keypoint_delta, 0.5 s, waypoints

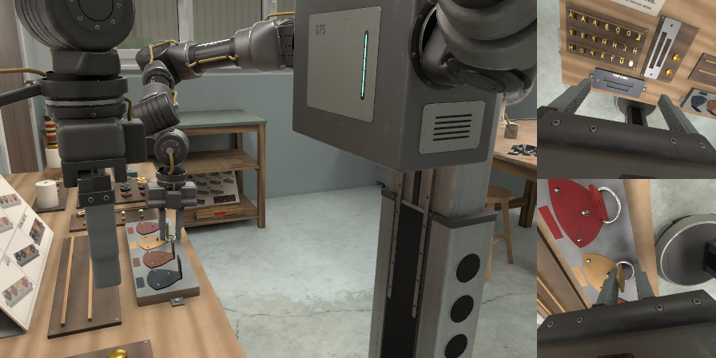R -227 423 943, -7 100 -3, 93 8 35, 25. L -155 178 376, 0 100 0, -39 0 92, 110. Base. Camera 450, 0 29 96, 100 -1 0

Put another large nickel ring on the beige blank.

R500500500486500495514502506 B500500500
